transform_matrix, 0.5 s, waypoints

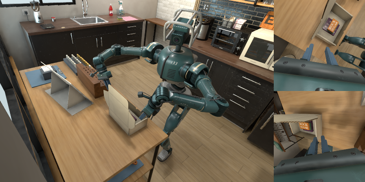R 501 -177 179, -11 47 -88, 23 -85 -48, 13. L 507 218 236, 10 -40 -91, -94 -34 5, 40. Base. Camera 963 672 875, -52 -61 -60, -79 61 7
right matrix: 0.968 0.226 -0.105 0.501 0.249 -0.846 0.471 -0.177 0.018 -0.483 -0.876 0.179; gripper: 0.013
left matrix: 0.333 -0.938 0.097 0.507 -0.850 -0.343 -0.399 0.218 0.407 0.051 -0.912 0.236; gripper: 0.040
base: 0.000 0.000 0.000

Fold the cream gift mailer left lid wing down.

right matrix: 0.934 0.275 -0.229 0.578 0.357 -0.728 0.585 -0.198 -0.006 -0.628 -0.778 0.185; gripper: 0.000
left matrix: 0.040 -0.999 -0.004 0.541 -0.914 -0.035 -0.405 0.221 0.405 0.019 -0.914 0.227
